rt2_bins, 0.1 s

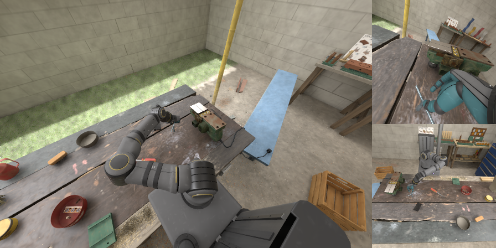R 467 -154 905, 33 -2 -94, -38 -92 -12, 13, tips 13 21 104, 13 56 105, 5 36 62. Base. Head -38 52. Camera -1 112 1558, 49 -39 -78, -62 -78 0

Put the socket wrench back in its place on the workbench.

0 128 128 127 125 121 140 236 128 132 127 128 125 127 128 128 127 128 128 128 128 128
